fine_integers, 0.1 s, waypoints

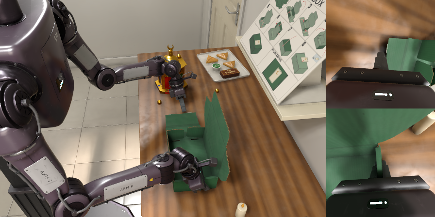R 554 -102 882, 45 5 -89, 0 -100 -6, 9. L 529 320 893, 21 -33 -92, 2 -94 34, 0. Base. Camera 382 -661 1796, 4 74 -67, 100 -8 -4
55416,-10190,88176,-29994,144,-7178,884,52868,32033,89335,27777,761,2918,0,0,0,0

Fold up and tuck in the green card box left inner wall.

55217,-10174,87176,-29538,289,-7251,0,52827,31535,88335,27807,852,3146,5,-3,8,7
